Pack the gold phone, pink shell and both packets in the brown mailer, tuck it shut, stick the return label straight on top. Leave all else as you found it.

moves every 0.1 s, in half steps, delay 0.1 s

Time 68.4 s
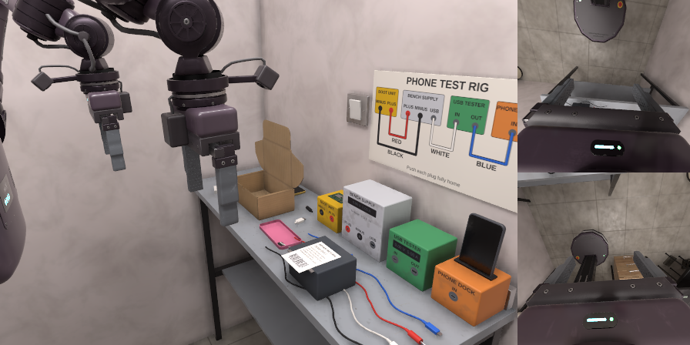C520 R482546356500600500548500412110e450469286 L429547409500600500452500588110e364461454

R497460500e502460504 L497460500e503460500
R497460500e502460504 L497460500e503460500
R497458500e502460504 L497458500e503460500
R497460500e503460502 L497460500e503460500
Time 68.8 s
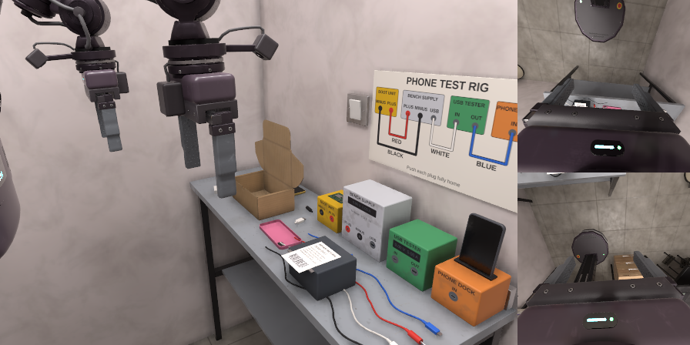C520 R482537356500600500548500412110e450460286 L429538410500600500452500588110e364452454

R497460500e502460504 L496460499e503460500
R496458499e500458503 L496460499e503460500
R496456499e500458503 L497458500e503458500
R497458500e503460502 L497458500e503458500
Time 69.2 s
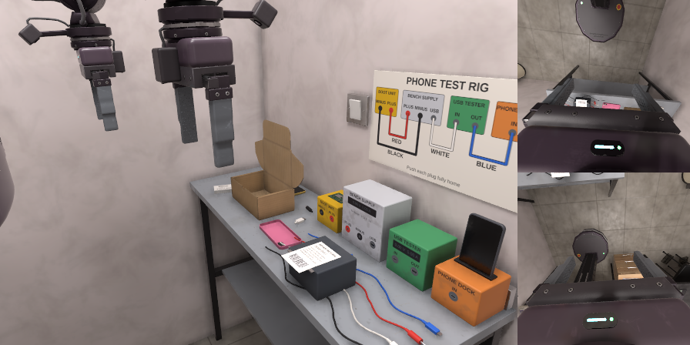C520 R482528356500600500548500412110e450451286 L429529410500600500452500588110e364443454

R498462499e505460504 L498460499e503460500
R498460499e502460504 L498460499e503460500
R497460500e502460504 L497462500e503460500
R497460500e502460504 L496462499e503460500
